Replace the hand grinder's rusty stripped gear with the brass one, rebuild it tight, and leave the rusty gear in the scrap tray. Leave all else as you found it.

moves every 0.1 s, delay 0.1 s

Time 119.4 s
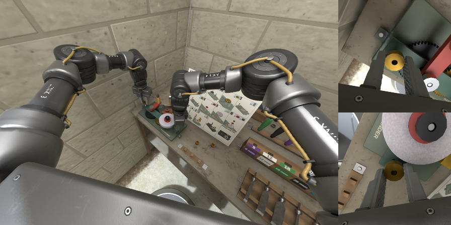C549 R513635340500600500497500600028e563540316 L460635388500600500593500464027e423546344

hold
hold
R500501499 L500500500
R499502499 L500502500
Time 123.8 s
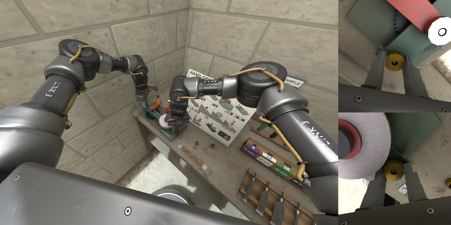C549 R512640339500600500599500512028e563547317 L460640388500600500474500404026e427543344

R501500501500485500505 L500500500500484500507
R502500501500460500500 L501500500500460500500
R502499500501447500500 L500500500500447500500
R502499500500444500500 L500500499500444500500
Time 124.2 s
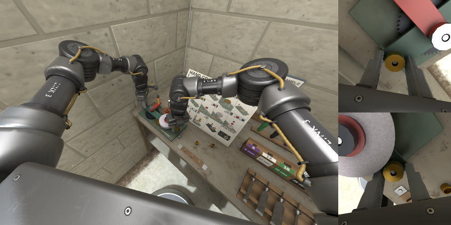C549 R512640339500600500592500538033e563545317 L461640388500600500500500400033e427543344

R502500501500444500500 L499499499500443500500
R501500502500444500500 L500500500500444500500
R500500502500443501500 L500500500500444500500
R500500501500447500500e495491498 L500500500500447500500e500503500
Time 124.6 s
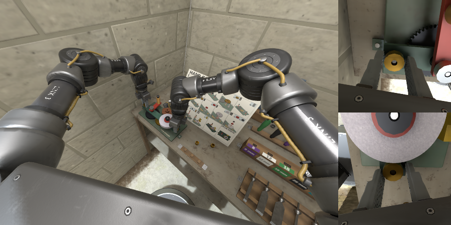C549 R512640340500600500540500592033e560540316 L460640388500600500570500428033e425548344

R501499501500463500500 L500499500500463500500
R500500500500485500467 L500499500500485500467
R500499499500516500500 L500500499500516501500
R500500499500541500500 L500501500500541501500
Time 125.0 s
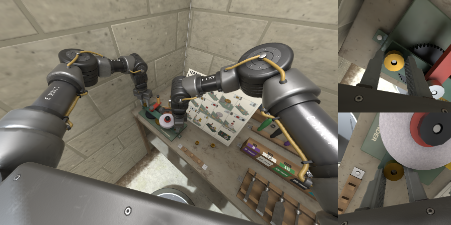C549 R513640340500600500501500600028e559537316 L460640388500600500592500461033e424549344

R499500498500555500500 L501500500500555500500
R499500498500558500500 L501500500500557500500
R498500498500558500500 L501500500500558500500
R498500499500557500500 L501500500500558500500
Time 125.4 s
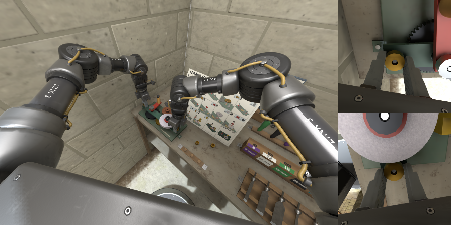C549 R512640339500600500567500574028e562542317 L460640388500600500544500410027e426545344

R498500499500557500500 L501500500500557500500e503494500
R498500500500554500500e499504500 L501500500500554499500
R498500500500536500500 L501500500500536499500
hold
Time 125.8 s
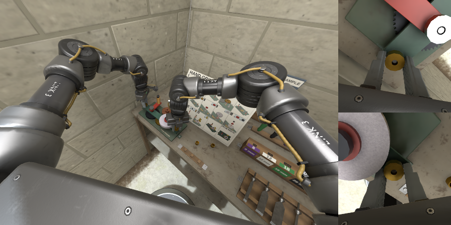C549 R512640339500600500600500510028e563547317 L460640388500600500471500404027e427543344

hold
R500500500 L501500500500500500500
hold
hold
